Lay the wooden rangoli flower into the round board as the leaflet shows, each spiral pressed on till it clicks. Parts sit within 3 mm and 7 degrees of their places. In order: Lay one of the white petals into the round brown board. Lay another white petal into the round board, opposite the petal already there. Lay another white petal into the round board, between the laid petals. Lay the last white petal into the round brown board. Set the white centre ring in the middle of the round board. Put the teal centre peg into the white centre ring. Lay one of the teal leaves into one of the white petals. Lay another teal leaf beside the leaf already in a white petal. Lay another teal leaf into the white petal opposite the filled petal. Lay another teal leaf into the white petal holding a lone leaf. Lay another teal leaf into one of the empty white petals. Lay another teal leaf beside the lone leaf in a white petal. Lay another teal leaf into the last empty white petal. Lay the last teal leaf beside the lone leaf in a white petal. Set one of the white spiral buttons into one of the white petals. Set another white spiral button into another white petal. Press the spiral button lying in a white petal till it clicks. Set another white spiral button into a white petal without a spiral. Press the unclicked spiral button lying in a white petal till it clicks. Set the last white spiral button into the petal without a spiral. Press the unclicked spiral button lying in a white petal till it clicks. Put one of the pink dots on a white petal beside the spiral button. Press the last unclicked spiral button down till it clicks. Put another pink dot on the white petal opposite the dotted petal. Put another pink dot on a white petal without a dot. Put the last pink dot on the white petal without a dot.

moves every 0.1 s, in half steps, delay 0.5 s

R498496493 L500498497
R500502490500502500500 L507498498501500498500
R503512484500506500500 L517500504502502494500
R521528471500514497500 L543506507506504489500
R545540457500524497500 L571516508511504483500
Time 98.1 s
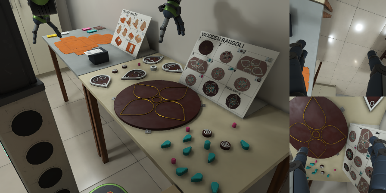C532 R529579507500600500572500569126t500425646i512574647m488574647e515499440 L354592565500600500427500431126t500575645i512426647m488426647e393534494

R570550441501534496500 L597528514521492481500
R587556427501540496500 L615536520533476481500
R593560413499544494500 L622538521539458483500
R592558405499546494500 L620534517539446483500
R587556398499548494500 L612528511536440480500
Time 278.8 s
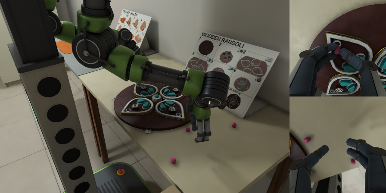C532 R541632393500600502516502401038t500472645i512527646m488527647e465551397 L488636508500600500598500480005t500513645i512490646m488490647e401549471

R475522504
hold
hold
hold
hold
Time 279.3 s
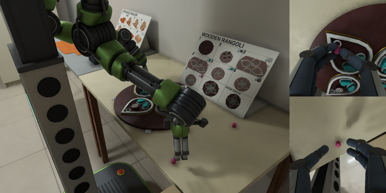C532 R522637380501600501506501400038t500472645i512527646m488527647e462548411 L488636508500600500598500480005t500513645i512490646m488490647e401549471

hold
hold
L501500503
hold
L500500500
hold
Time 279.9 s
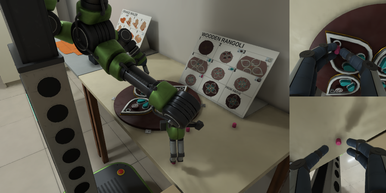C532 R520638380500600500506500400038t500472645i512527646m488527647e461547413 L488636508500600500598500480005t500513645i512490646m488490647e401549471

hold
R498510499t500508500i500492500m500495500 L500506500502500505500
R498518499t500510500i500490500 L500512500502500508500
R498524499t500505500i500495500m500495500 L500516500501500510500
R498526499t500505500i500495500m500495500 L500518500501500507500
R498526499m500495500 L500516500i500502500m500504498
R498522499i500499500m500499500 L500514500
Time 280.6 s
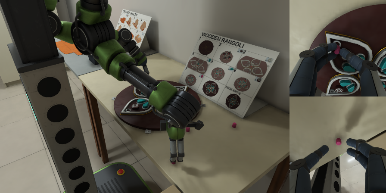C532 R520638380500600500506500400038t500472645i512527646m488527647e461547413 L488636508500600500598500480005t500513645i512490646m488490647e401549471

R498516499t500505498i500496499m500497499 L500510500
Rt500501500i500499500m500498500 L498506499
R500504500t500499500 L498504499
Rt500498501
hold
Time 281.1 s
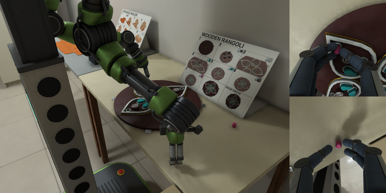C532 R520644380500600500506500400021t500481646i512518647m488520647e463548412 L488640508494600501598506480005t500513645i512490646m488490647e404550473

hold
Rt500505500i500495500m500495500 Lt500498499i500501499m500502499
Lt500500499i500501500m500501500
Rt500505500m500495500 Lt500502500i500498500m500498500
Rt500505500i500495500m500495500 Lt500503500i500497500m500497500
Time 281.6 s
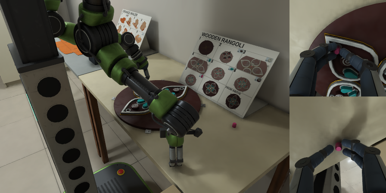C532 R520646380500600500506500400017t500483645i512517646m488517646e463548411 L488641508494600501598506480005t500513645i512490647m488491646e404550473

Rt500505500i500495500m500495500 Lt500504500i500495500m500496500
Rt500501500i500495500m500498500 Lt500505500i500493500m500494500
Rt500503499i500499499m500498499 Lt500503500i500495500
Rt500505497i500498498m500497498 Lm500496500
R498490499 L498492499
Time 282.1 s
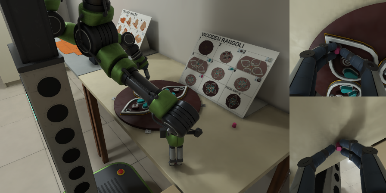C532 R520646380500600500506500400009t500487646i512512647m488513647e463548411 L488641508495600501598506480008t500514645i512489647m488490647e404550473

R498474499t500506498i500496499m500495499 L498478499
R513452501 L490466510t500500501
R542430503 L475456532
R574426519 L455458560499498497500
R601444545 L437472584500498496500
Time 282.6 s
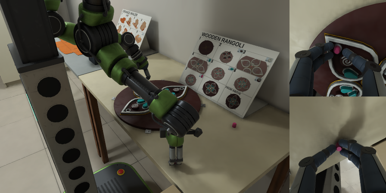C532 R520646380500600500506500400005t500489645i512511646m488511647e463548411 L488641508495600501598506480019t500519645i512483647m488483647e404550473

R604468581 L425486598498498495500
R582486615503500499500 L420496602498498495500
R554494640 L429498593500500496500
R533498654 L442500575502500497500
R518498657 L460500551501500498500
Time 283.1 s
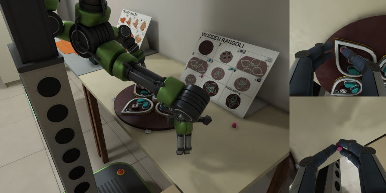C532 R526635381500600499506499400004t500489645i512510647m488511647e461548409 L484634513495600501598505480019t500519646i512483647m488483647e403549469

R504500656 L476502526
R480502650
R449508636
R431518606
R433532566
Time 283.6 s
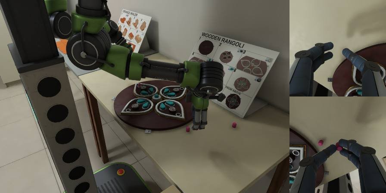C532 R544631409499600499506499400004t500489645i512510647m488511647e462550394 L468632535500600500598500481019t500519646i512482647m488483647e413550464

R452534533
R474524510
hold
hold
Rm500495497
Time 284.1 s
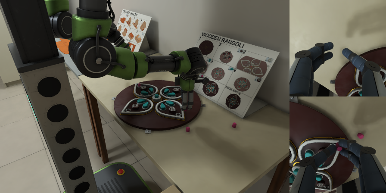C532 R536632439500600499506499400004t500489645i512510647m488511647e466550382 L466633537500600500598500481019t500519646i512482647m488483647e415551465

R498500499
R497504501497500501500 Lt500508500i500492500m500492500
R496512503491500500500 Lt500516500i500484500m500484500
R498516503487500499500 Lt500524500i500476500m500476500
R499518502487500499500 Lt500524500i500475500m500475500
